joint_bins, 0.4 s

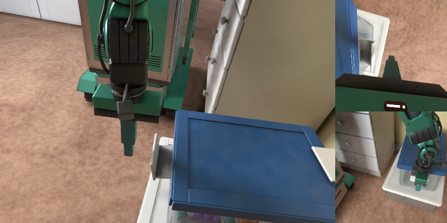R joints -20 81 2 77 3 21 13, 856 169 356, 0 0 -100, 10 -100 0, 0. Camera 1190 278 773, -77 -7 -64, -17 98 11

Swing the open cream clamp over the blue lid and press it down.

125 130 130 125 130 129 131 0
